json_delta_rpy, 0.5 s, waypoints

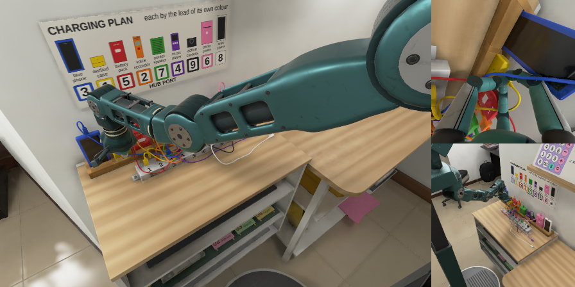R 653 233 71, 64 -1 -77, 77 1 64, 1, tips 0 1 144, 11 6 151, -11 6 151. Base. Camera 10 283 592, 61 -42 -67, -55 -83 1

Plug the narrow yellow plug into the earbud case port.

{"arm": {"position": {"x": 0.5, "y": -2.5, "z": -9.4}, "rotation": {"roll": -4.1, "pitch": -3.5, "yaw": 0.6}, "grip": 0.12, "thumb": {"thumb_x": 0.0, "thumb_y": 7.4, "thumb_z": -5.4}, "index": {"index_x": -28.8, "index_y": -16.9, "index_z": -22.4}, "middle": {"middle_x": 29.4, "middle_y": -17.0, "middle_z": -22.5}}}
